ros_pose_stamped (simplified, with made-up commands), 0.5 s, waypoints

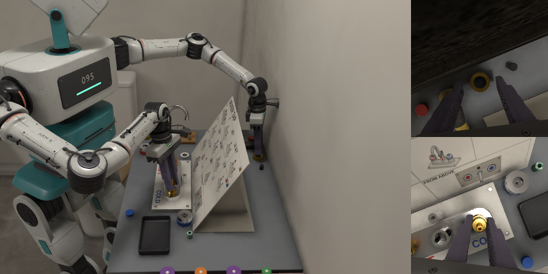R 384 70 76, 19 0 -98, 1 -100 0, 24. L 547 454 54, 13 3 -99, 26 -96 0, 58. Base. Camera 894 -699 840, -38 75 -53, 88 47 3
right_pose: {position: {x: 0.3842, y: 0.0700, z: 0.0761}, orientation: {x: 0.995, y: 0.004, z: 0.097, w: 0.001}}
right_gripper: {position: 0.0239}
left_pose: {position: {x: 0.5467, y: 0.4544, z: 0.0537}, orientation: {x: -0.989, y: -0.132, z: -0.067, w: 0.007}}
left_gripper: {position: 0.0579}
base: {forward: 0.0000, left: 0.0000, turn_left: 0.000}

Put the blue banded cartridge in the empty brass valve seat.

right_pose: {position: {x: 0.3840, y: 0.0701, z: 0.0738}, orientation: {x: 0.966, y: 0.239, z: 0.095, w: -0.022}}
right_gripper: {position: 0.0180}
left_pose: {position: {x: 0.5471, y: 0.4544, z: 0.0533}, orientation: {x: -0.989, y: -0.129, z: -0.066, w: 0.008}}
base: {forward: 0.0000, left: 0.0001, turn_left: 0.000}
